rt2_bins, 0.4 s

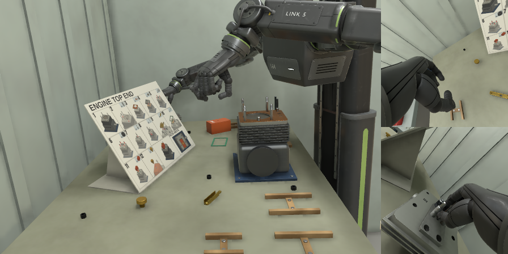R 448 -509 848, 35 20 -92, 80 45 40, 0, tips 15 35 103, 17 46 105, 3 44 105, -10 43 101, -24 43 92. L 454 268 1025, 0 0 -100, -100 0 0, 14, tips 14 -21 91, 14 -58 91, 5 -37 63, -8 -33 56, -18 -33 50. Base. Camera 686 988 1184, -22 -94 -27, -96 25 -8

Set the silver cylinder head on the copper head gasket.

0 128 128 129 128 128 128 255 128 128 128 128 128 128 128 128 128 128 128 128 128 128 128 128 128 128 128 128 128 210 128 128 128 128 128 128 128 128 128 128 128 128 128 128 128 128 128 128
